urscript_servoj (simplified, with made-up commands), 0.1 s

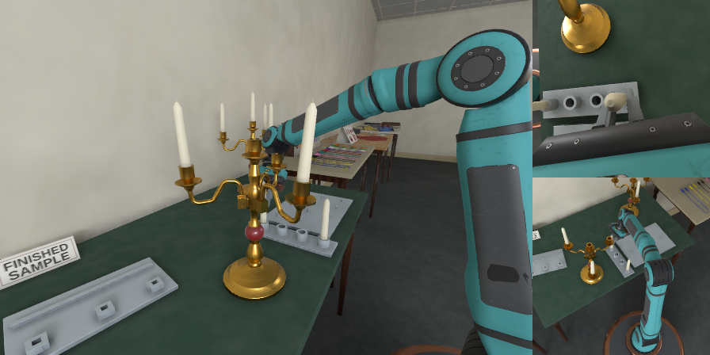R joints -5 10 103 27 81 58, 675 160 104, -25 43 -87, 87 50 0, 18. Base. Camera 67 605 411, 77 -58 -28, -60 -80 1
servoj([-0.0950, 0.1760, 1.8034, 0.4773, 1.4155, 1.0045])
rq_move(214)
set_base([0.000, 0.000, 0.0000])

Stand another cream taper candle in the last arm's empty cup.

servoj([-0.0973, 0.1492, 1.7478, 0.4741, 1.4892, 1.0439])
rq_move(232)
set_base([0.000, 0.000, -0.0002])
